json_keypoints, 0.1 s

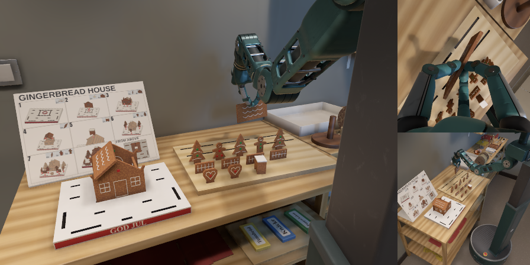R 688 37 177, 13 -34 -93, -88 -48 5, 4, tips 0 -14 152, 7 4 151, -8 4 150. Base. Camera -325 243 448, 93 0 -36, -1 -100 -2
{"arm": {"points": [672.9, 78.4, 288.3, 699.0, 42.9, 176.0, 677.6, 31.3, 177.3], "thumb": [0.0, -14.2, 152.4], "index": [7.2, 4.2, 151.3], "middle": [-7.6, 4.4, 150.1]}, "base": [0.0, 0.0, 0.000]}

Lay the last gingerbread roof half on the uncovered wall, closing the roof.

{"arm": {"points": [632.2, 132.7, 289.5, 656.4, 95.5, 177.6, 640.4, 83.8, 179.7], "thumb": [0.0, -1.4, 145.6], "index": [2.2, -5.8, 146.3], "middle": [-4.6, -3.6, 147.1]}, "base": [-0.1, 0.0, 0.000]}
